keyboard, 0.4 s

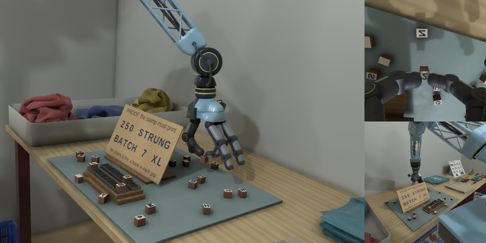R 97 376 1086, 8 100 -6, 76 -10 -65, 8, tips 0 -17 158, 30 105 171, 0 14 160, -30 106 170. Base. Camera 443, 2 25 97, 100 -8 0

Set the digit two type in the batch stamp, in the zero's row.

> a24 r92 s19 q35 x8
